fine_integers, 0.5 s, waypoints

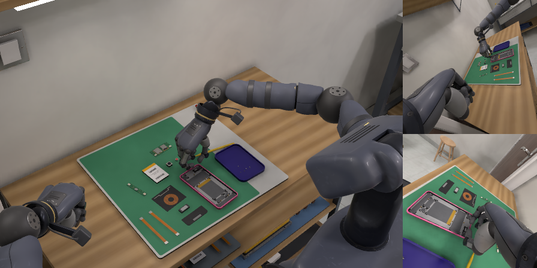R 592 -61 831, -7 -5 -100, -4 100 -5, 5, tips 17 32 107, 18 62 108, 6 44 74, -10 40 66, -21 39 59. L 478 330 999, 17 -23 -96, -59 75 -29, 0, tips 21 -44 80, 17 -48 125, 6 -44 74, -10 -40 66, -22 -39 60. Base. Camera -167 533 1796, 59 -47 -66, -61 -79 2
59195,-6084,83125,594,-30643,737,545,1742,3235,10659,1803,6186,10801,604,4375,7432,-983,4036,6598,-2141,3923,5942,47815,32980,99933,-9893,28554,-4218,0,2079,-4439,8004,1709,-4837,12468,591,-4354,7436,-979,-4008,6639,-2241,-3866,5970,0,0,0

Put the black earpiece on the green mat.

59307,-5904,80569,1531,-30362,644,501,1749,3330,10676,1805,6091,10812,596,4399,7449,-987,4049,6559,-2152,3908,5949,47804,32974,99941,-9892,28555,-4228,0,2078,-4449,7981,1699,-4898,12470,584,-4326,7387,-982,-4031,6645,-2217,-3859,6044,-4,0,-2
